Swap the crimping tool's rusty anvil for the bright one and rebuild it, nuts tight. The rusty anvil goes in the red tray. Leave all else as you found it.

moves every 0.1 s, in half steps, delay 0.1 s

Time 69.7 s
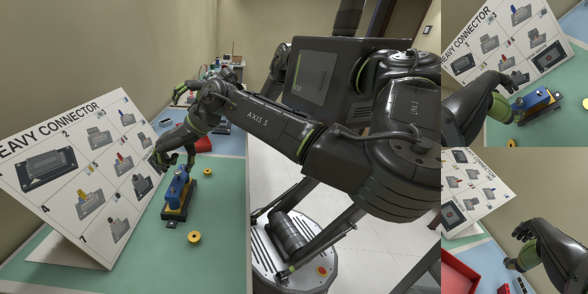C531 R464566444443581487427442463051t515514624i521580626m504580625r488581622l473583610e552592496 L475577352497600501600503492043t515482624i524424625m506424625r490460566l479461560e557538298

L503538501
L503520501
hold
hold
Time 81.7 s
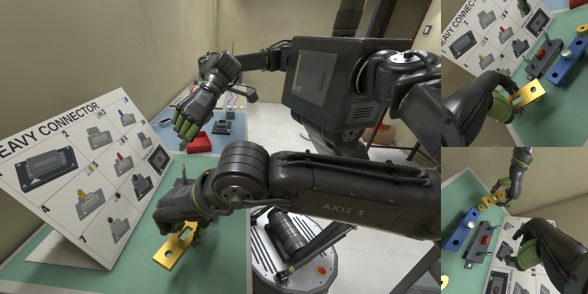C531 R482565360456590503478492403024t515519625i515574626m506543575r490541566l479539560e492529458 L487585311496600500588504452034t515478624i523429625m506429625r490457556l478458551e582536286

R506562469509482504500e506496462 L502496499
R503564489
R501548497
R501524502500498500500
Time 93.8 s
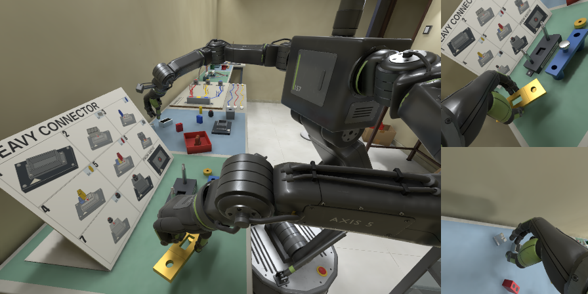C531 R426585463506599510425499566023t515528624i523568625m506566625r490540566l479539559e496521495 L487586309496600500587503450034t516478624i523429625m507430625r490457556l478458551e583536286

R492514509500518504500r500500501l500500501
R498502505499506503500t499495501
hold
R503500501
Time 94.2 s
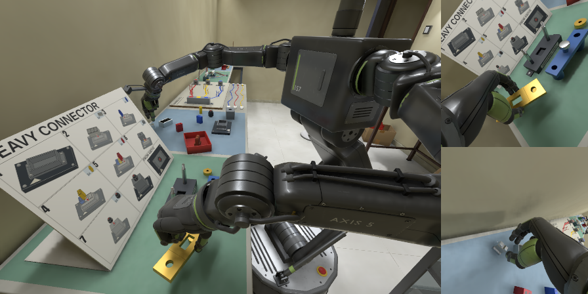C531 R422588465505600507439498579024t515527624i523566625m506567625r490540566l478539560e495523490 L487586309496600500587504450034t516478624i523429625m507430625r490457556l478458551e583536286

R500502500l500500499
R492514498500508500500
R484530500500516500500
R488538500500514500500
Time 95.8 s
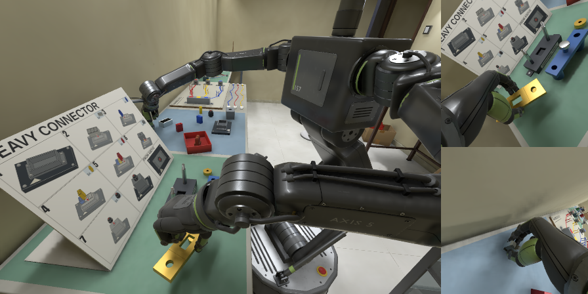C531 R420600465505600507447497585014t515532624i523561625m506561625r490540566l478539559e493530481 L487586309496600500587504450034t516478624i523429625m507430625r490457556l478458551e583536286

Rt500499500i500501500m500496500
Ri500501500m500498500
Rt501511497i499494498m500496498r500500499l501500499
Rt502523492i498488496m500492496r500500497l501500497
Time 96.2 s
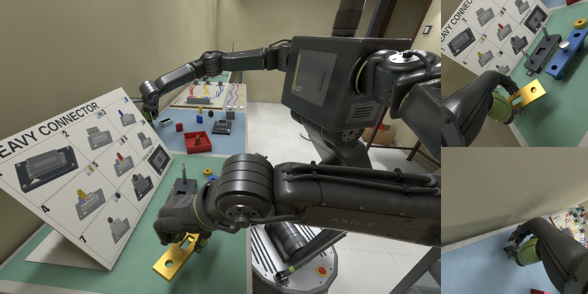C531 R420600465505600507447497585013t515532625i523561626m506558625r490540566l478539559e493530481 L487586309496600500587504450034t515478624i523430625m507430625r490457556l478458551e583536286

R503494501t503530488i498485495m499489494
R508472498500496500500t503528488m499488494r500500497l501500497
R513448490500494500500r500500497l501501498
R525436467500486500500l501501498
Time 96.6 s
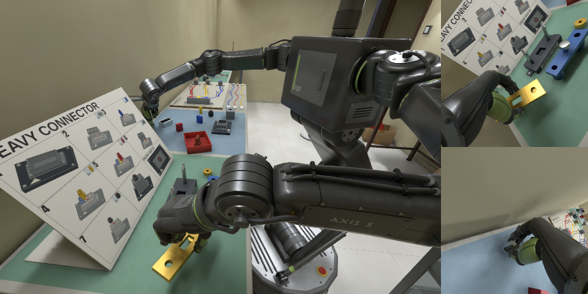C531 R420596464505600507445497584008t515535624i524559625m506558625r490540563l479539556e493529483 L487586309496600500587503450034t515478624i523430625m507430625r490457556l478458551e583536286

R537436440500480500500r500500497l500500498
R543442421500478500500
R545452413499478498500i497486494r500501497l500500498
R545458408499480498500
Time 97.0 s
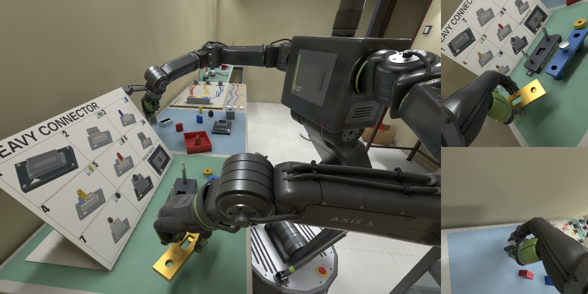C531 R428584450504600508434497575008t515535624i524559626m506558625r490540560l479540554e493522486 L487586309496600500587504450034t515478624i523430625m507430625r490457556l478458551e583536286

R547462407500480500500
R547466407498480501500r500501498l500501499
R547468407497480499500
R547468405499480498500
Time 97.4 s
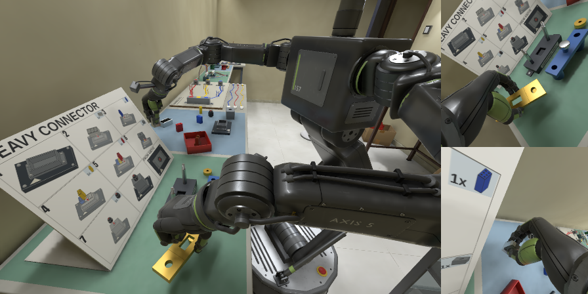C531 R438576430503600508423497564008t515535624i523559625m506558625r490541557l479541552e492518479 L487586309496600500587503450034t515478624i523430625m507430625r490457556l478458551e583536286

R547472405500480500500r499501499l500501499
R547476407500482500500
R547476407499482498500
R548478406499480498500
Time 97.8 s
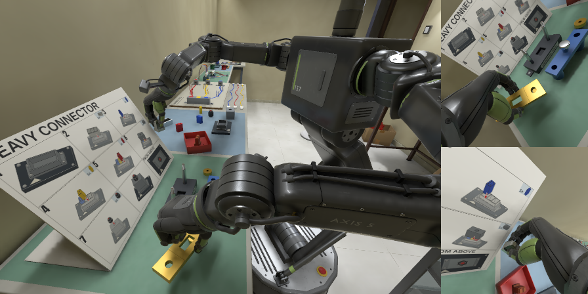C531 R449571409502600508415497552008t515535624i523559625m506558625r490542556l478542551e491515467 L487586309496600500587503450034t515478624i523430625m507430625r490457556l478458551e583536286

R548480406498480501500
R547484405498480501500
R547486405499480498500
R549490404499480498500
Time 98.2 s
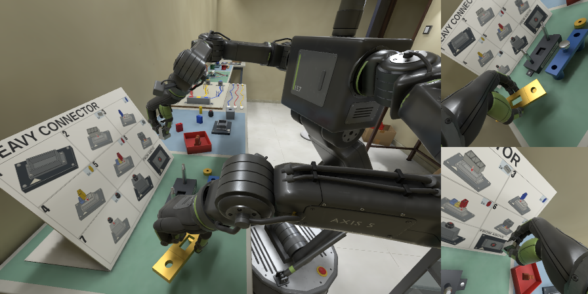C531 R459568387501600508408498538008t515535624i523559625m506558625r490542556l478542551e493513452 L487586309496600500587504450034t515478624i523430625m507430625r490457556l478458551e583536286

R547494405498478501500
R547504407498478501500
R546514410500478500500
R541534417500476500500e528540436 Lt504464487m498519492
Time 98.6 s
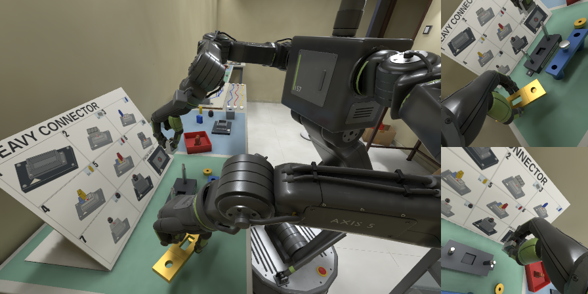C531 R470568366500600508403498523008t515535624i523559625m506558625r490542556l478542551e497513436 L487586309496600500587504450034t515478624i523430625m507430625r490457556l478458551e583536286

R536554429498476501500e523558448
R523570459498484501500e517564470
R509574488498492501500e510570490
R504568503
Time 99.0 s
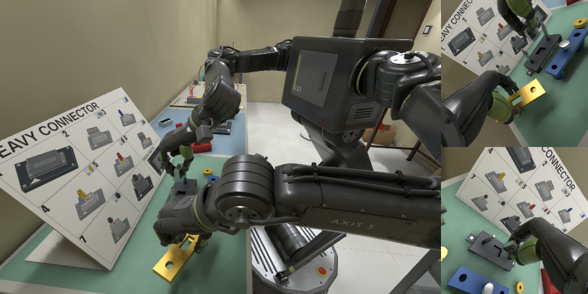C531 R476581353499600508400498508008t515535624i523559625m506558625r490542556l478542551e503523425 L487586309496600500587504450034t515478624i523429625m505430625r490457556l478458551e583536286

R500554504
R502528503
R502506503
hold
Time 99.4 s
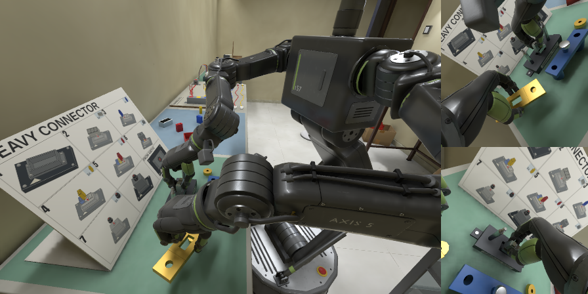C531 R476591353499600508400498508008t515535624i523559625m506558625r490542556l478542551e504532424 L487586309496600500587504450034t515478624i523429625m505430625r490457556l478458551e583536286

hold
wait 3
R500494504
hold
hold
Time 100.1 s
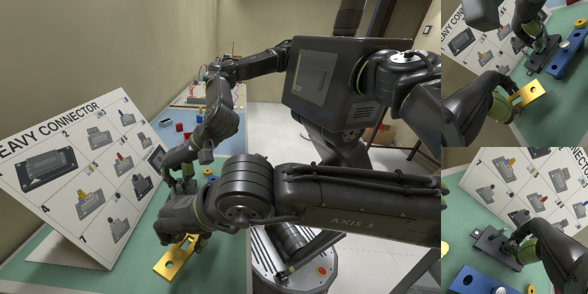C531 R476591353498600508400498508008t515535624i523559625m506558625r490542556l478542551e504532425 L487586309496600500587504450034t515478624i523429625m505430625r490457556l478458551e583536286

hold
R500500500500498500500
R501506497t503526489m499487493r500501500
R500506500
R499504503e504514495
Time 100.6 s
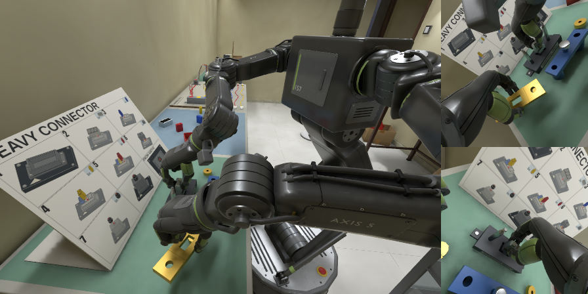C531 R475592353499600508400498507008t515535624i523559625m506558625r490542556l478542551e504532424 L487586309496600500587504450034t515478624i523429625m505430625r490457556l478458551e583536286

R500504504e504522500
R501506506e504520503 Lt502464487i499518495
R500504504
R504504503
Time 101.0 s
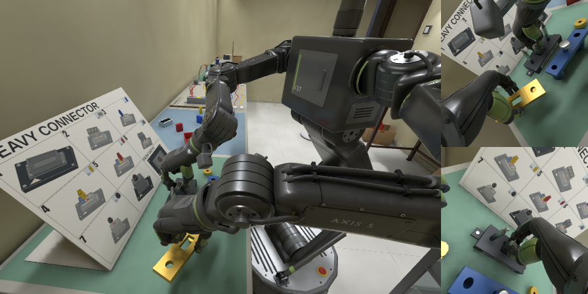C531 R475593353499600508400498507008t515535624i523559625m505558625r490543556l478542551e504535425 L487586309496600500587504450034t515478624i523429625m505430625r490457556l478458551e583536286

hold
R502500503
hold
hold
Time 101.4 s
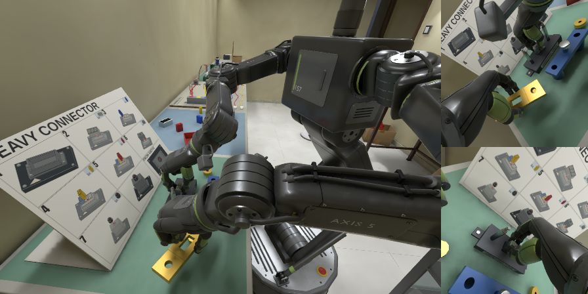C531 R475594353498600508400498507008t515535624i523559625m505558625r490543556l478542551e505536425 L487586309496600500587504450034t514478624i524430625m505430625r490457556l478458551e583536286

R502510503
R502520503
R503520505
R502504503
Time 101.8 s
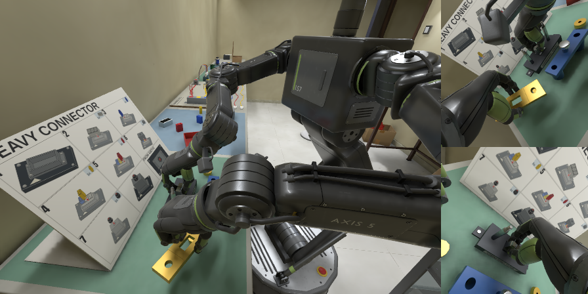C531 R475597353498600508400498507008t515535624i523559625m505558625r490543556l478542551e505537424 L487586309496600500587504450034t514478624i524430625m505430625r490457556l478458551e583536286

Lt504463487
hold
Rt502520492i499490496m500490495
Rt501507498i500497499m500497499
Rt500499500i500501500m500501500
Rt500497500i499503500m500503500
Rt500496500i499505500m500505500
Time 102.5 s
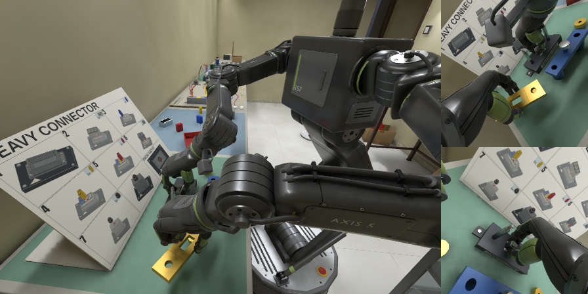C531 R475597353498600508400498507010t514534624i523560625m506559625r490543556l478542551e505537424 L487586309496600500587504450034t514479624i524430625m505430625r490457556l478458551e583536286

Rt500493500i500507500m500507500r500499502l500498504
Rt501493500i501504500m500505500r500498506l500499503
Rt501493500r500499504l501498506
Rt501494500l501499504 Lt505463486
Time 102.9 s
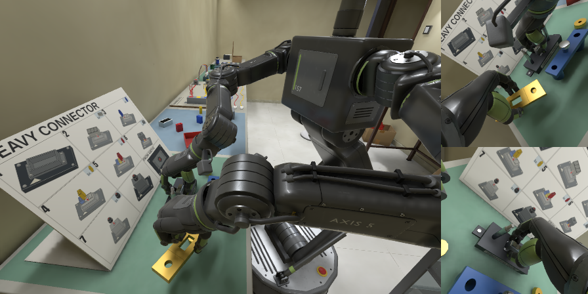C531 R475597353498600508400498507021t514529624i523566625m506566625r490542559l478540554e505537424 L487586309496600500587504450034t514479624i524430625m505430625r490457556l478458551e583536286

Rt501496501r500500502l500500503
Rt501506499i500498499m500498499r500499504l500500502
Rt501518496i499493498m500493498r500499501l501500500
R501494502t503528491i498488497m500488496r500500497l501501498
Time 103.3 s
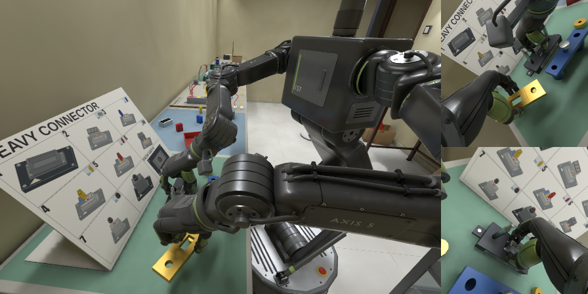C531 R475597353499600508400498507024t515526624i524565625m506566624r490541563l478540558e505537424 L487586309496600500587504450034t514479624i524430625m505430625r490457556l478458551e583536286

R501472502m500490496r500500497
R499450503t499489503i501505502m501505502r500500502l500500502
R500438504t499486503i501506501m501506502r500501504l500500502
R503436505t499485503i501506501m500507502r500501503l500500502
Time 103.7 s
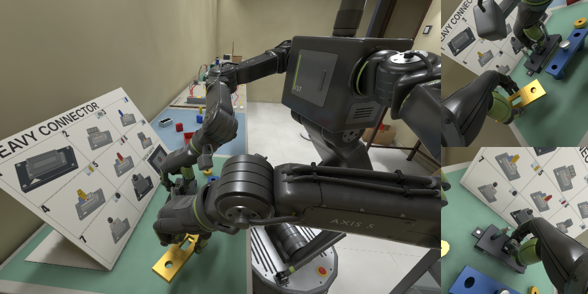C531 R475592353499600508400498507011t516537622i523562625m506562624r490541562l479540557e504535425 L487586309496600500587504450034t514479624i524430625m505430625r490457556l478458551e583536286

R501440511497504502500t499495501i500502500m500502501r500500502l500500501
R500446521492510507500t500496500i500504500m500505500
R498456554486516512500t500490500i500513500m500513500e473492550
R495462585480522518500r500499501l501499501e462490583 L501492506
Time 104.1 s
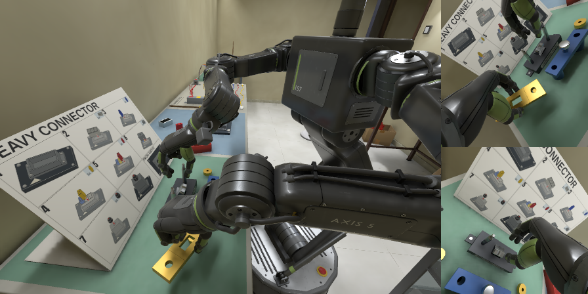C531 R475580355496600505401496511029t515524625i524568625m506568626r490541565l478540559e501528427 L487586309496600500587504450034t514479624i524430625m505430625r490457556l478458551e583536286

R493470605479524519500i500508500e462470595 L495480528500496500500
R493478610483524519500e469446588 L488466553500492500500
R493482614485524518500e480444587 L484452566500488500500e486496503
R493482614485522518500e488442585 L482440574500484500500e462488510
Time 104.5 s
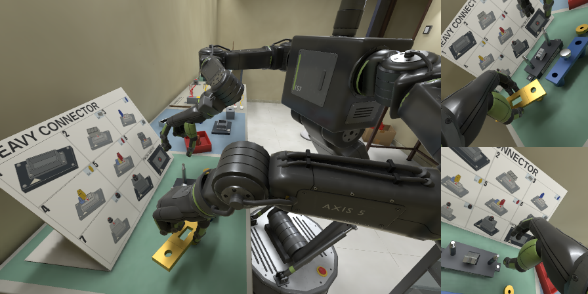C531 R472574375482598492405485528051t515514625i524580626m506581626r490540566l479539560e493522447 L486583314496600500588503453034t514479624i524430625m505430625r490457556l478458551e581535286

R495484613487520519500e497438575 L479438581500482500500
R494486611490520519500e504434569 L479444585500480500500
R491486611490520519500e507452570 L478456588500478500500
R492488612492520518500e511458569 L479472592500474500500
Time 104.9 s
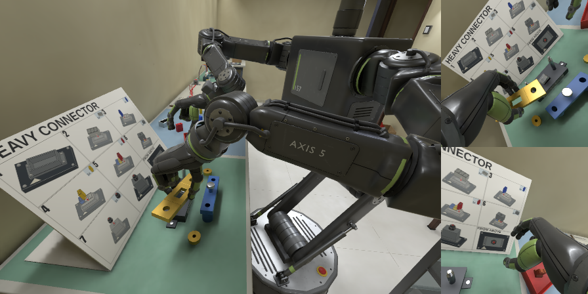C531 R470570399467593486414476545052t515514625i524580626m506581626r490540566l479539560e492508465 L481572331496600499594503465034t514479624i524430625m505430625r490457556l478458551e572533289

R492486612492518518500e514468575 L478494591501472502500
R493486610494518517500 L482518581500474500500
R493484610495518516500 L488526557500480500500
R493484605495516516500 L495526528501486502500
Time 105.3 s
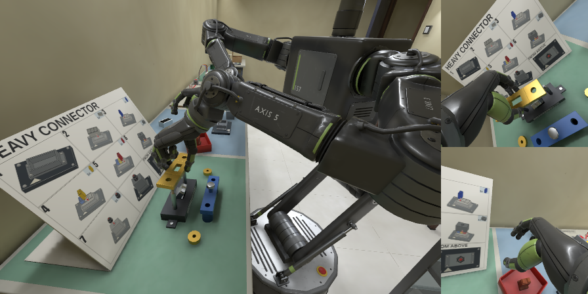C531 R467567423452586485425468558052t515514625i524580626m506581626r490540566l479539560e495502482 L476571350497600498599503484034t514479624i524430625m505430625r490457556l478458551e558534296

R495484590496512514500 L502516508
R497488568498508508500
R498492538500504504500 L502496499500500500500
hold
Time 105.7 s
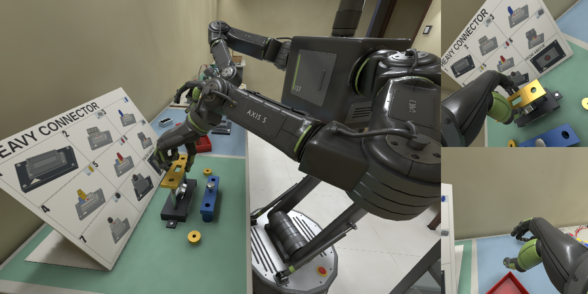C531 R465564442443581487434464565052t515514625i524580626m506581626r490540566l479539560e500503499 L475575353496600498599504491034t514479624i524430625m505430625r490457556l478458551e556536299

Lt505463487i497518495m500518492
hold
L503494501
hold
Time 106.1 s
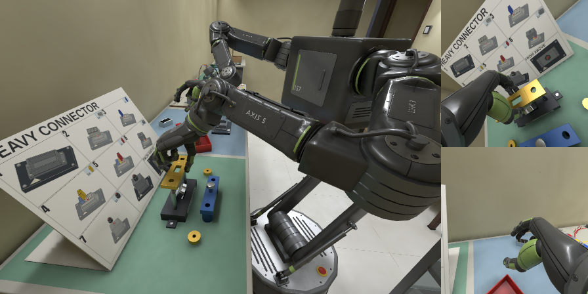C531 R464564444442581488434463566052t515514625i524580626m506581626r490540566l479539560e501503500 L475576353497600498600503491034t515479624i523430625m506430625r490457556l478458551e556536299

R504498500 L504494500
L503494498
hold
hold
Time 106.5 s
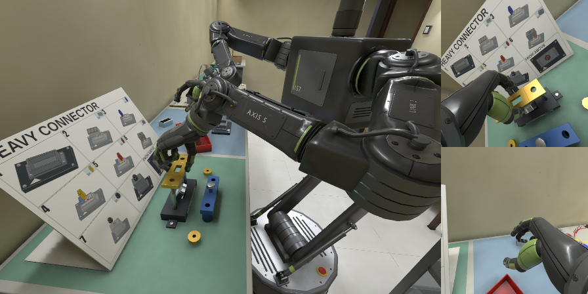C531 R464564444442581488434463566052t515514625i524580626m506581626r490540566l479539560e501503500 L475575353497600498600503491034t515479624i523429625m506430625r490457556l478458551e556536299

hold
L503512501
L504528500500502500500
L504534500
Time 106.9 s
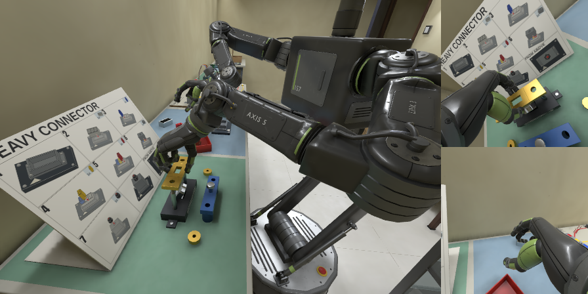C531 R464564444442581488434463566052t515514625i524580626m506581626r490540566l479539560e501503500 L475578353497600499599503490034t516479624i523429625m506430625r490457556l478458551e556537299

L502528499t502463486
L503516501500502500500
hold
hold
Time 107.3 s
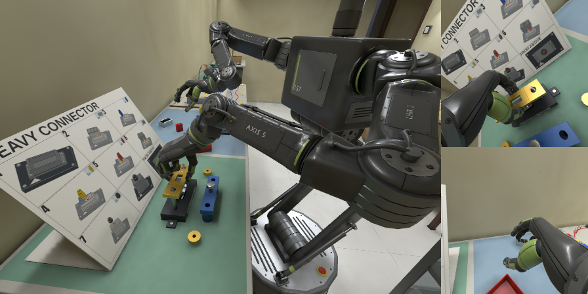C531 R464564444442581488434463566052t515514625i524580626m506581626r490540566l479539560e501503500 L475583353497600499599503489034t515478624i523429625m506430625r490457556l478458551e557540299

hold
L504514500
L504530500
L504538500
L504538500
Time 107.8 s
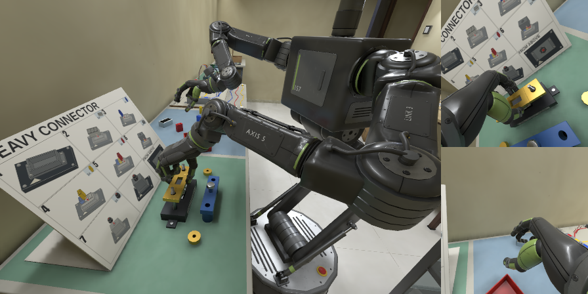C531 R464564444442581488434463566052t515514625i524580626m506581626r490540566l479539560e501503500 L475587353497600499599503489034t515478624i523429625m506430625r490457556l478458551e557542299

L505538502
L504532500
L504526500
R499500498 L504526500t504463486m500517494
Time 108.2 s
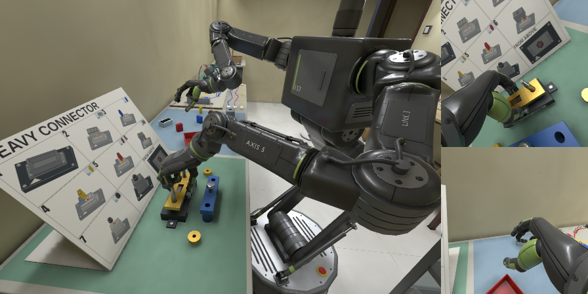C531 R465564444442581488434463566052t515514625i524580626m506581626r490540566l479539560e501503500 L475592353496600499599504489034t514478624i522429625m506430625r490457556l478458551e558545300

hold
hold
hold
L506516499
